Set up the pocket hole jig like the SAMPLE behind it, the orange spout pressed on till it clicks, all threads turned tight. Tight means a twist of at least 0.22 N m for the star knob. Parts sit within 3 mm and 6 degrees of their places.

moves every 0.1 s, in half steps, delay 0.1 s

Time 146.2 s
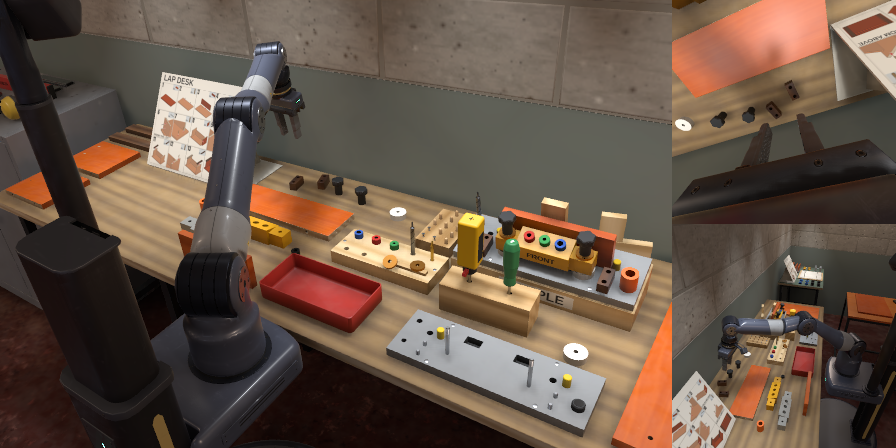C533 R450688642509599512418501557038e434631551

R489622519504480500500
R496600509502484499500
R499572503502490499500
R502542499
R502520499
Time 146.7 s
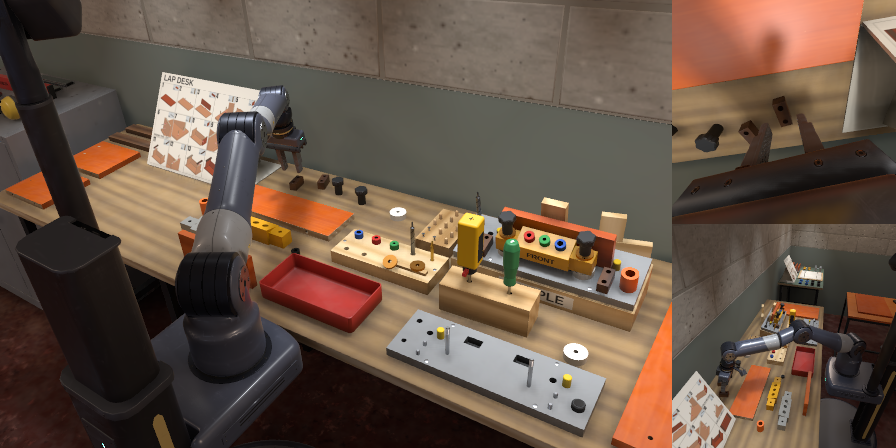C533 R449712646508599515411500546038e433638554

R502506499500498500500
R501500497
hold
hold
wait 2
R502496495
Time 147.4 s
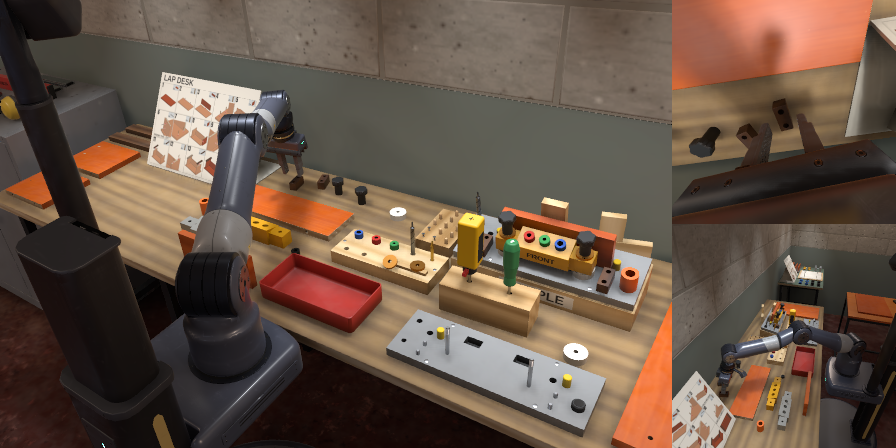C533 R449713646508599515411500546038e433639554

hold
R503498496
hold
hold
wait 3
R501514502501502502500
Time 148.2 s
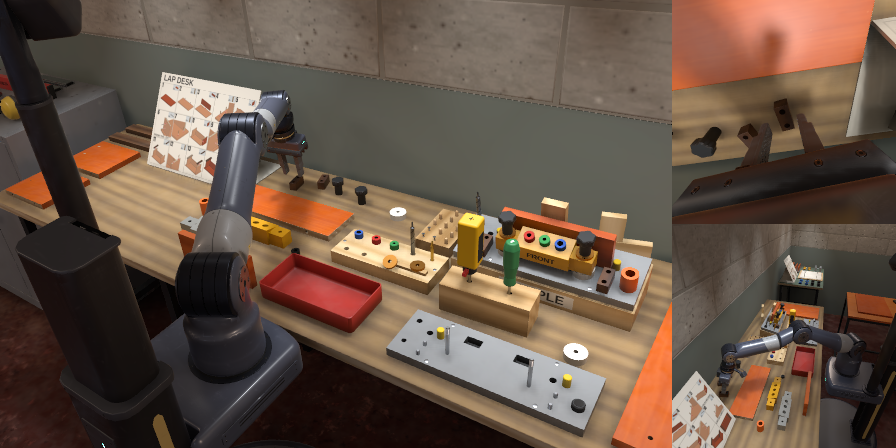C533 R449713645508599515411500546038e434638554

R502530504
R504534503
R503526501502500499493
R503520501
R503514501500500500500
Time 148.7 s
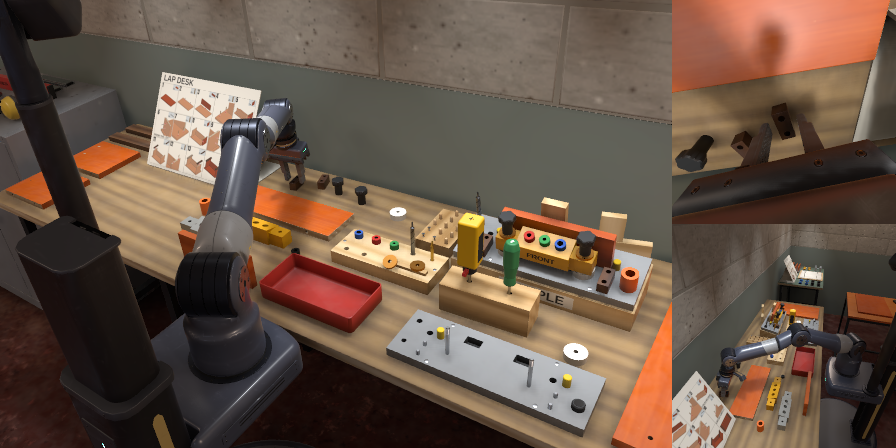C533 R450721647508598516411500546032e434643556

R502510499
R502504499
hold
R501500497
R499498498500500500484
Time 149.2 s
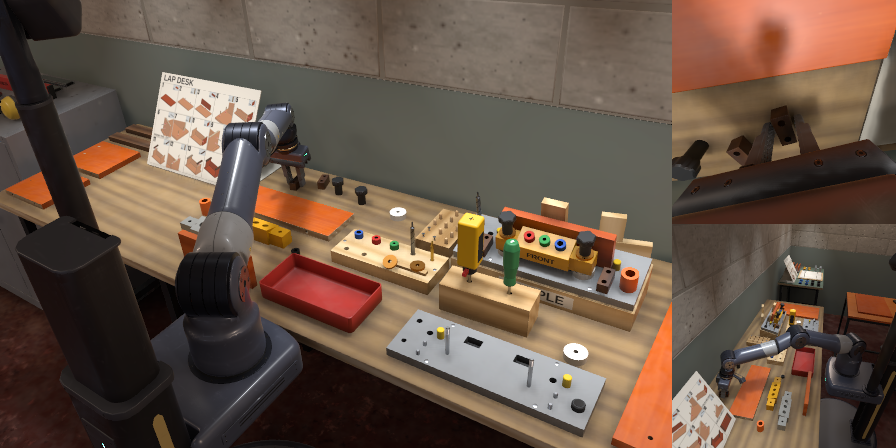C533 R450723647508599515411500546031e434645556

R499498498
hold
hold
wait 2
R501488497500500500490
R503472492
